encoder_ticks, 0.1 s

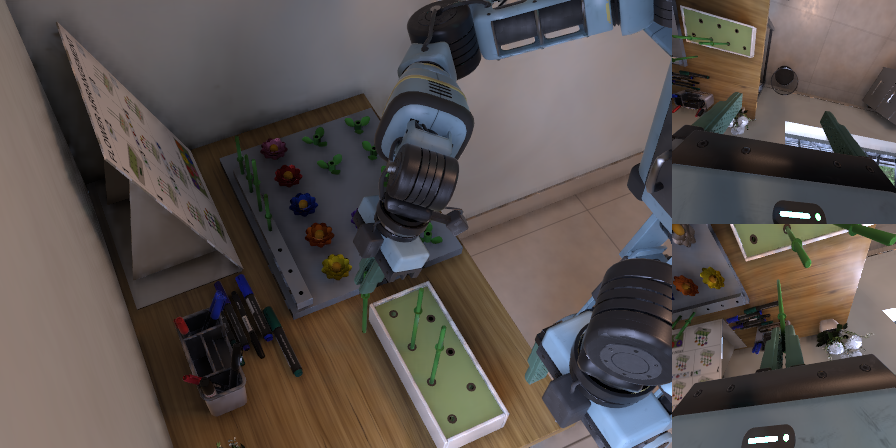R joints 77 28 -69 94 53 -91 59, 546 -136 247, 34 0 -94, 1 100 0, 6. L joints 119 35 -90 83 -75 103 -130, 500 208 467, 0 0 -100, 0 100 0, 110. Torso joints 508. Base. Camera 812 362 1178, -24 -53 -81, -91 41 -1
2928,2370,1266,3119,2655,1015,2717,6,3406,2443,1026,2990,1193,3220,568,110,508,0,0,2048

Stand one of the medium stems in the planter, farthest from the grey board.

2928,2299,1247,3116,2632,990,2777,0,3404,2443,1026,2990,1193,3219,568,110,509,0,0,2048
